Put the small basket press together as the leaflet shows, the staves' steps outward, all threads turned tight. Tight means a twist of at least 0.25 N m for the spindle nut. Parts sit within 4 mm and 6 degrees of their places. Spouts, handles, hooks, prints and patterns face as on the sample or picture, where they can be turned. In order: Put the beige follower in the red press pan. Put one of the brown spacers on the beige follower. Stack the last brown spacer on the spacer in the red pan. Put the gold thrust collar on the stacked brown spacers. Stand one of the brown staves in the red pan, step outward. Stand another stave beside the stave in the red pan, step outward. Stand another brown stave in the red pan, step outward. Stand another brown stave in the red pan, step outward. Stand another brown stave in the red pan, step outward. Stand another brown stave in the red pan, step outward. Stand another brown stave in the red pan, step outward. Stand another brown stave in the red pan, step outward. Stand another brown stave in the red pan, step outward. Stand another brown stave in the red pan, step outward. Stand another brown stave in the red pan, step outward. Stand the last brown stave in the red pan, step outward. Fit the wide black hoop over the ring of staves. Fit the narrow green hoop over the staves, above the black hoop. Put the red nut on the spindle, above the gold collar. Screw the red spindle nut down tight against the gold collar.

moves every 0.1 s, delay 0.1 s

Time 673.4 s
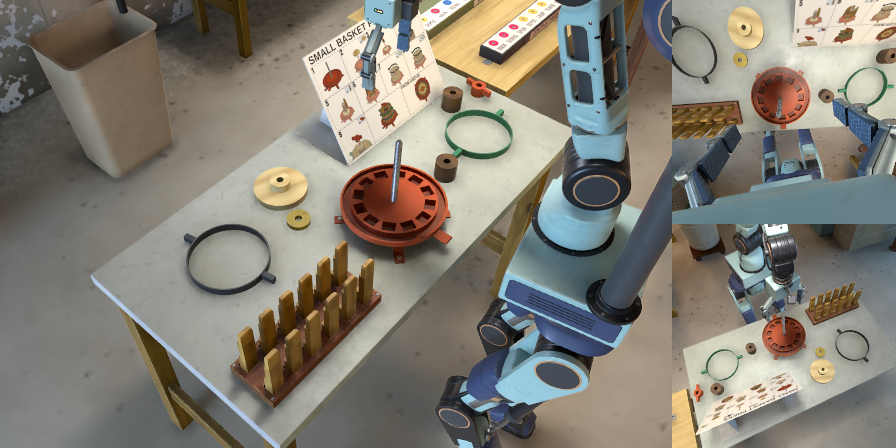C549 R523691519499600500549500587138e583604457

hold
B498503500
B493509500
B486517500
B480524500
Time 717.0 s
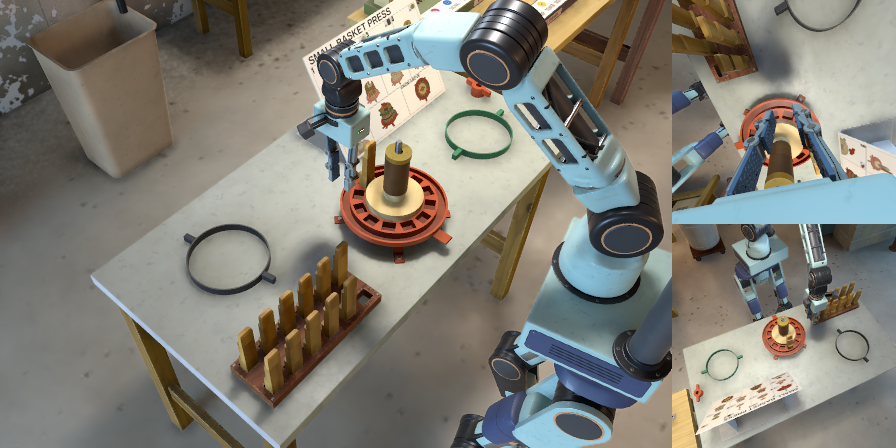C549 R500738481499600501424499566030e557620429

R500514439499500500500e506492473
R502518452e502498481
R502522469e496503489
R501524484e491507496
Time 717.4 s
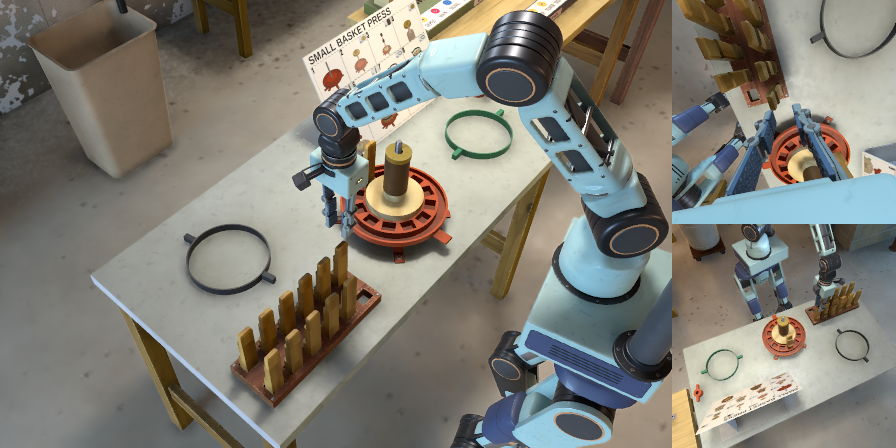C549 R500745457499600501425499566030e557619420

R500523496e489509501
R500518500
R500512501
R500506500
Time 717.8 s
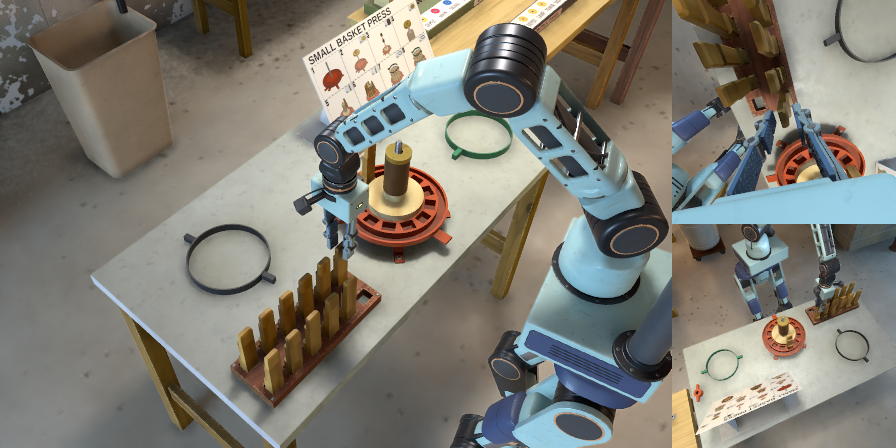C549 R500754455499600500425499566030e553623421

R500502500
hold
hold
R500500500500500500470
hold
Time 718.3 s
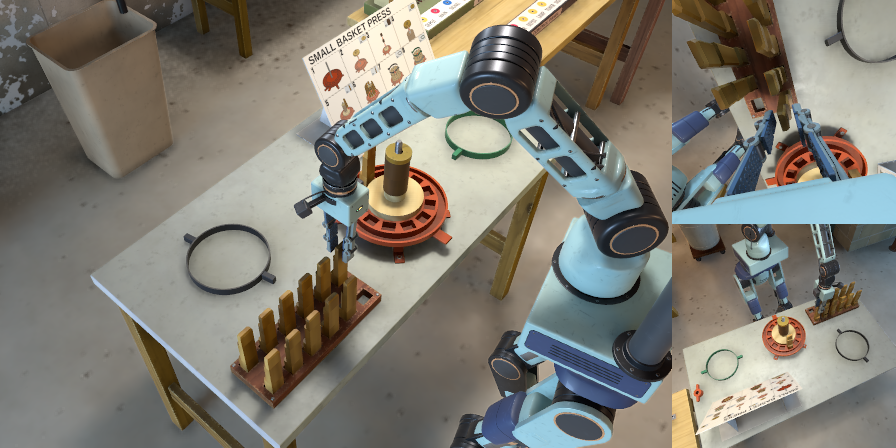C549 R500755455499600500425499566030e553623421

hold
hold
hold
hold
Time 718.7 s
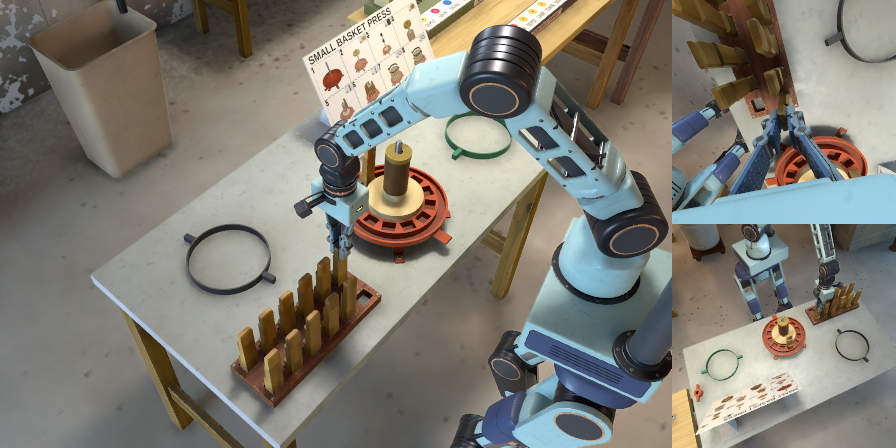C549 R500755455499600500425499566011e553623421

R500497500
R500492500
R500485500
R500478500
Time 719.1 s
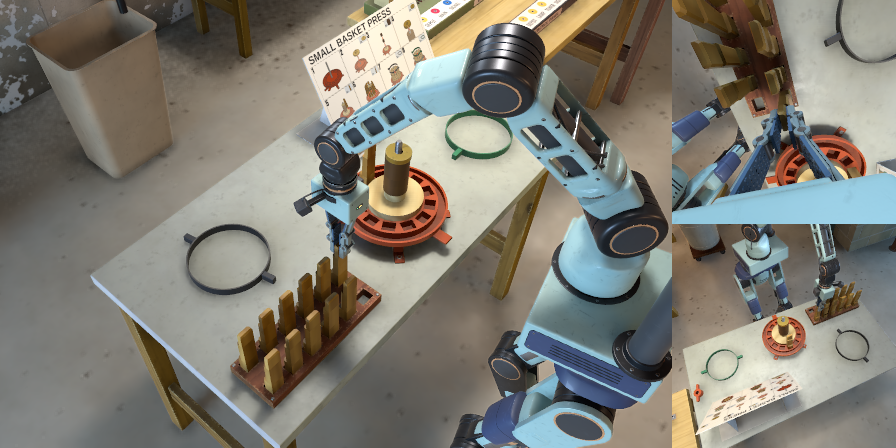C549 R500751455499600500425499566011e555621420

R500468500500501500500
R500456500500503500500
R501447501500504500500
R502440502500505500500e528482495
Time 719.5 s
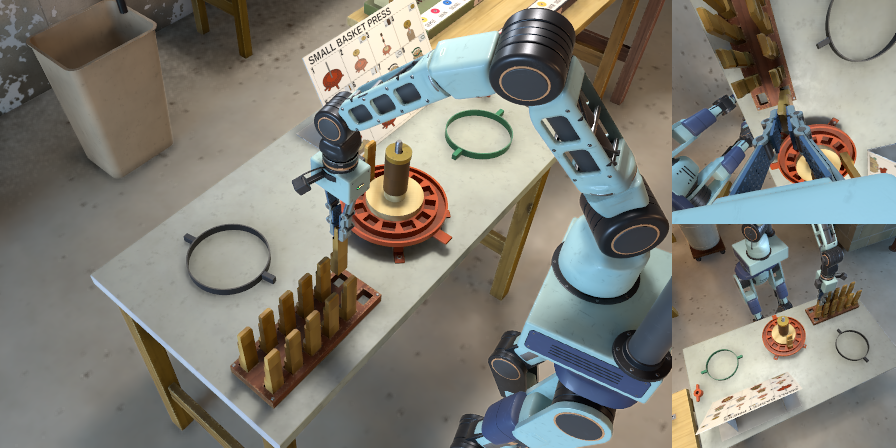C549 R500733455499600500427499568011e565614419

R506439506500505499500e528483497
R511439510500506499500e530484501
R519444517500506500500e532485505
R529452524500506500500
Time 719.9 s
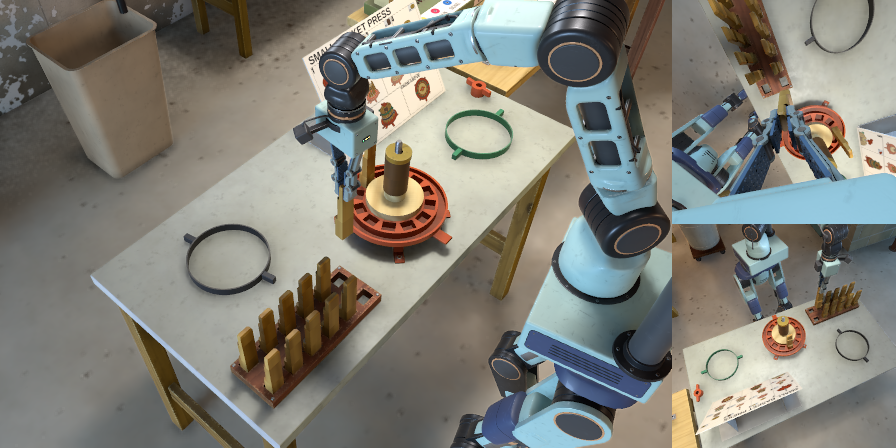C549 R505707459499600500433499574011e579607419

R537461531500506500500
R543473536499506499500
R546483539499506499500
R547492540500506499500
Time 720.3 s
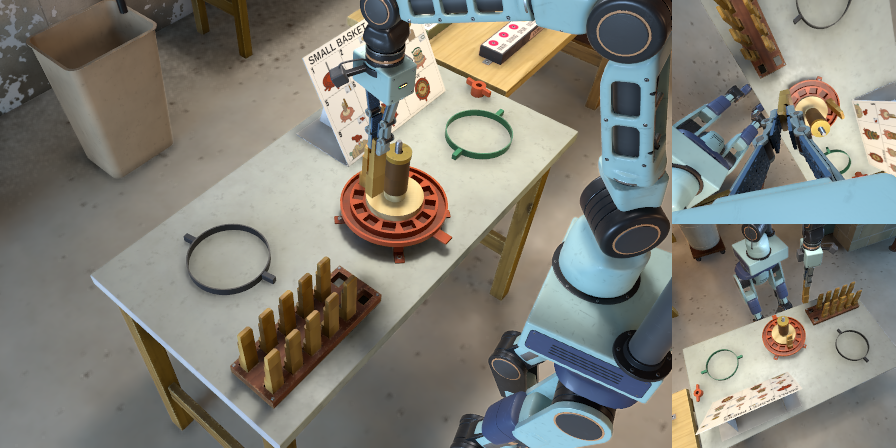C549 R523694475498600500440499580011e592602424

R544496543501506499500
R539496548500506499500
R528496552500506500500
R514497553501506500500e469509514
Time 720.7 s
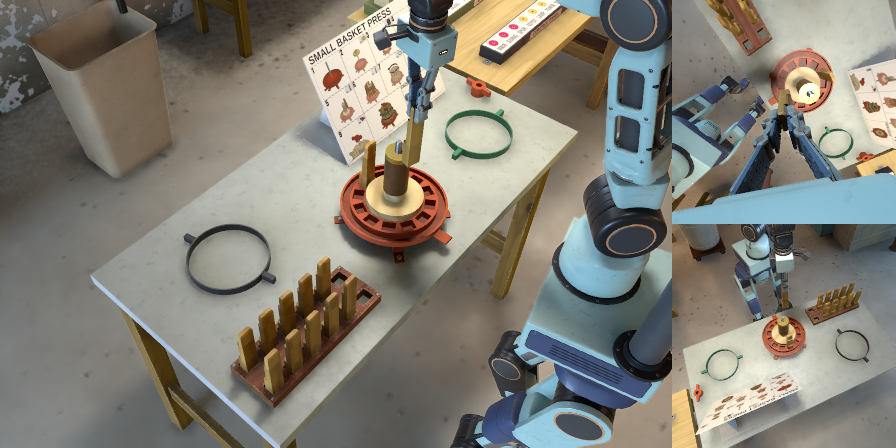C549 R540692495498600499448500585011e593602429

R496499550501505499500
R479501547501505499500
R471511542501505500500
R472525535501505500500
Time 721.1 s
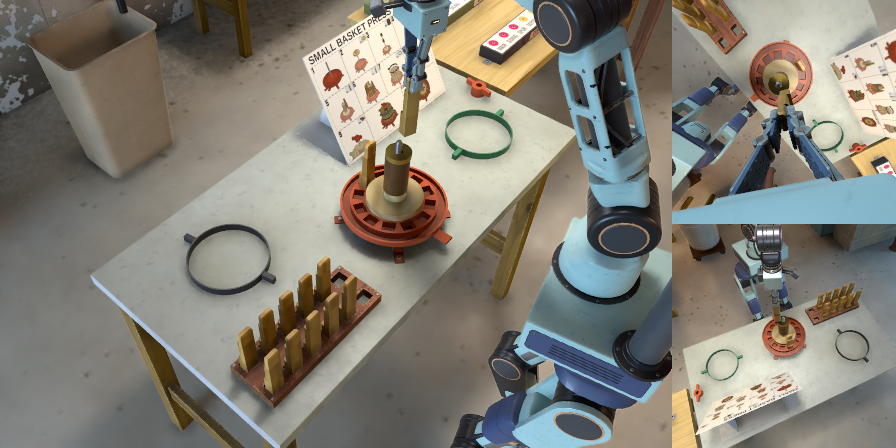C549 R533694516500600499454500589011e573611439

R478540526501505501500
R483553518501506501500e473523516
R490558511501506501500e477521511
R495559505501506500500
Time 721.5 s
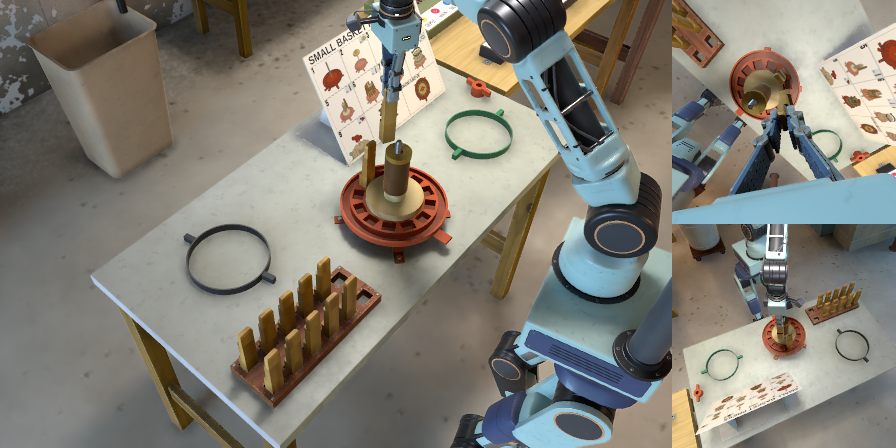C549 R525715525499600499462500592011e561622448

R498549501501505501500
R499534499501503501500
R500518499
R500507499
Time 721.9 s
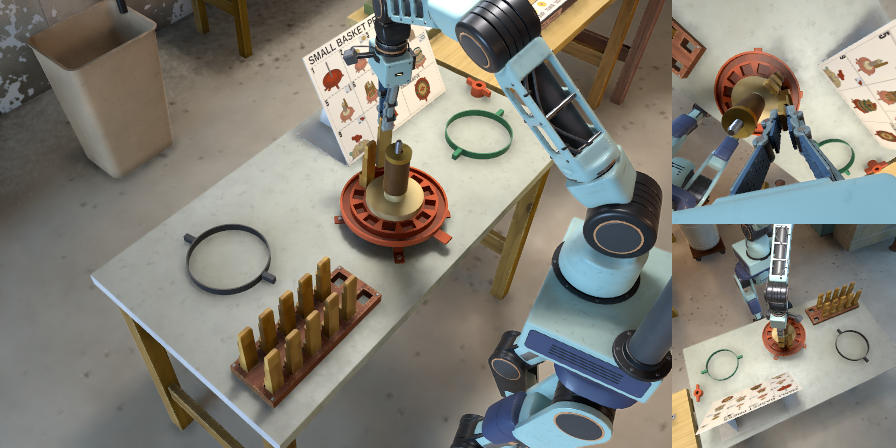C549 R525730525499600500466499594011e557626450

hold
hold
R500504499
R499510499500501499500
R499514499
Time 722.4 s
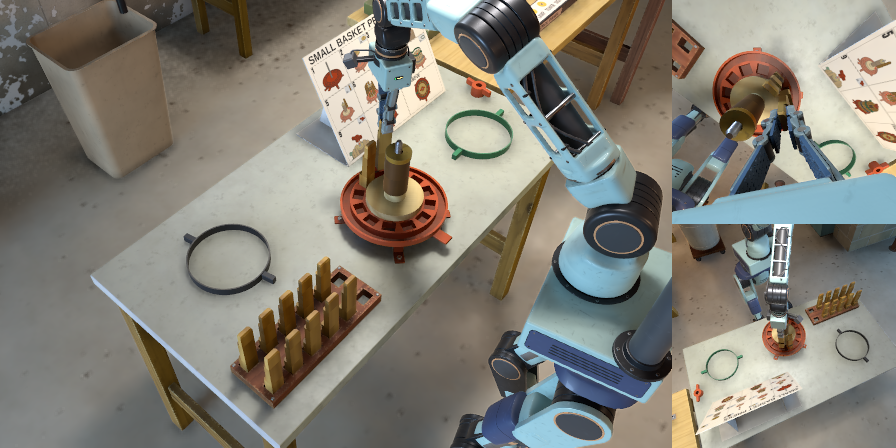C549 R525732525499600501467499594011e556627450

R499515499
R500515499501500500500
R500513500
R499514500
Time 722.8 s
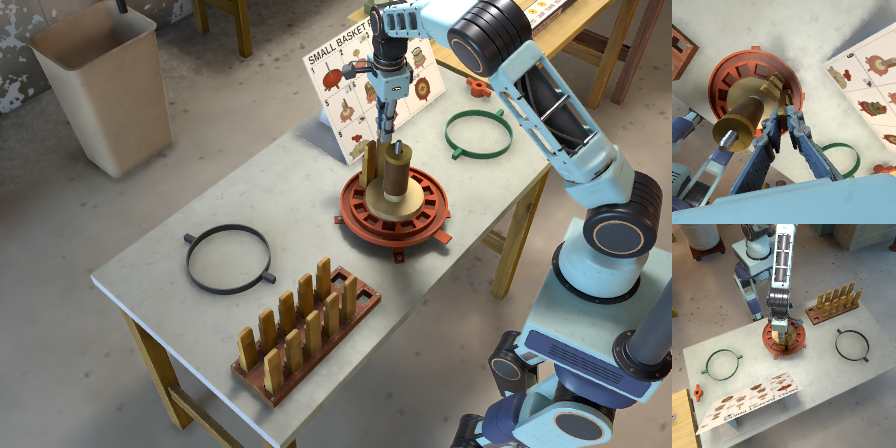C549 R524739525500600501467499594011e554629451

R500514500e494507502
R500510500
hold
hold
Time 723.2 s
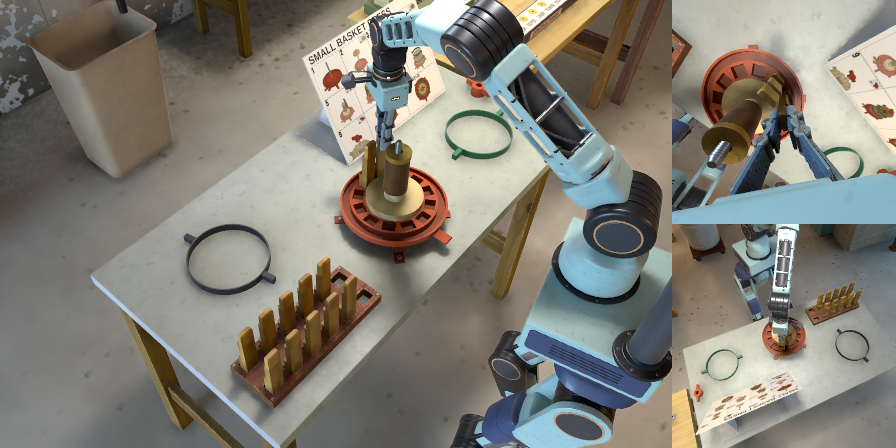C549 R524743525500600501467499594011e552631452

R500500500500500500519
hold
hold
hold
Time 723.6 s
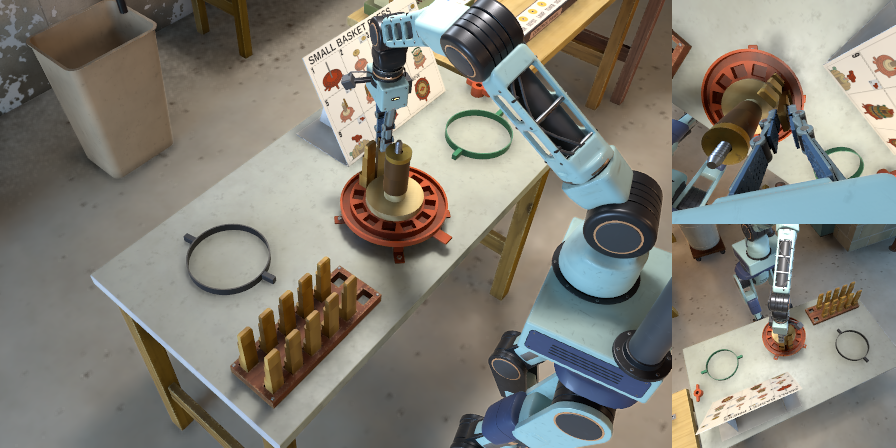C549 R524743525500600501467499594028e552631452

hold
R500496500
R500491500
R500484500
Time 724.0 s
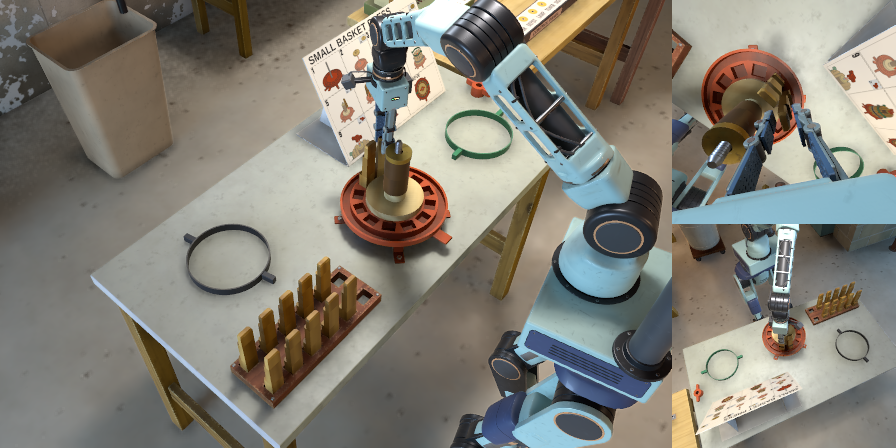C549 R524742525500600501467499594030e553631451

R499479499
R493478494500499500500
R484481488500497500500
R472489479500494499500
